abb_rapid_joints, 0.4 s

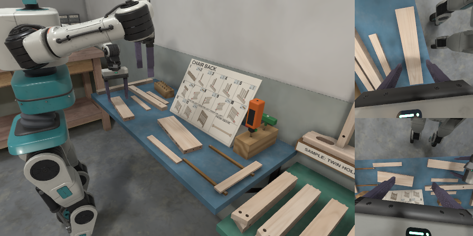R joints 105 31 -88 102 -75 97 -108, 427 -107 280, 0 0 -100, 0 100 0, 128. L joints 75 46 -96 121 -107 81 -11, 352 164 53, -1 0 -100, -100 -2 1, 84. Torso joints 400. Base. Camera 126 -999 563, 40 78 -49, 89 -45 1
T_ROB_R: MoveAbsJ [105.1,31.0,-87.9,101.7,-75.2,96.9,-108.1], vmax, fine, tool0;
T_ROB_R: g_MoveTo 128.0;
T_ROB_L: MoveAbsJ [75.1,45.7,-96.1,121.3,-107.2,81.5,-11.4], vmax, fine, tool0;
T_ROB_L: g_MoveTo 84.1;
Set_torso [400.4];
Set_base [0.0,0.0,0.0];

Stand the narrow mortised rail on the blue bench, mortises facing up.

T_ROB_R: MoveAbsJ [105.1,30.9,-87.9,101.7,-75.2,96.9,-108.1], vmax, fine, tool0;
T_ROB_L: MoveAbsJ [73.3,45.2,-97.0,119.8,-109.4,79.8,-11.9], vmax, fine, tool0;
